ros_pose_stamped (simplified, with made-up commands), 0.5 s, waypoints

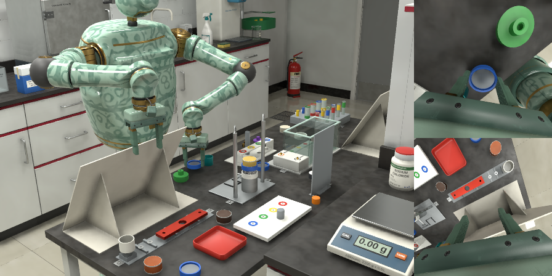R 502 -342 277, 0 0 -100, -25 -97 0, 67. L 290 72 29, 0 0 -100, -86 -51 0, 56. Base. Camera 1520 -1208 794, -63 69 -35, 75 66 -3
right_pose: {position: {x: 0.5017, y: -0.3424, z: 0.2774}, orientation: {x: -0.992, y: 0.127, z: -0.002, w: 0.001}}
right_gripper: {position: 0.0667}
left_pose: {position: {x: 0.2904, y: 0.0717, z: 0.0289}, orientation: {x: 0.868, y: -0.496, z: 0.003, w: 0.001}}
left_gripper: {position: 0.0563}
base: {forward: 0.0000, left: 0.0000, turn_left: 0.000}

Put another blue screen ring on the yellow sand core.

right_pose: {position: {x: 0.5021, y: -0.3423, z: 0.2776}, orientation: {x: -0.992, y: 0.127, z: -0.002, w: 0.001}}
left_pose: {position: {x: 0.3494, y: 0.0626, z: 0.1225}, orientation: {x: 0.935, y: -0.356, z: 0.002, w: 0.000}}
left_gripper: {position: 0.0425}
base: {forward: 0.0000, left: -0.0005, turn_left: 0.000}
